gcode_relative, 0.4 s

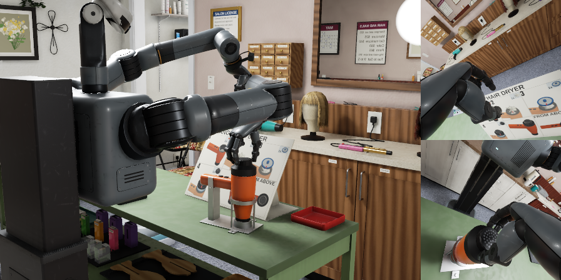R 539 -73 1050, 0 1 -100, -94 35 0, 53, tips 16 11 124, 26 79 125, 6 80 125, -14 42 56. L 711 64 1219, 0 0 -100, -98 -21 0, 21, tips 17 -20 124, 26 -72 125, 6 -44 75, -13 -40 67. Base. Camera -611 -954 1373, 73 66 -18, 67 -75 0

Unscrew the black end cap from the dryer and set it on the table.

T1 G91 G1 X1.1 Y-0.1 Z1.5 A-0.1 B0.1 C-36.0 S65.4
T1 M100 (thumb) 0.9 -1.6 0.1
T1 M100 (index) 0.7 5.2 0.0
T1 M100 (middle) 0.0 4.0 0.1
T1 M100 (ring) 0.1 -1.5 7.6
T2 G91 G1 X0.0 Y0.0 Z0.0 A0.0 B0.0 C0.0 S21.5
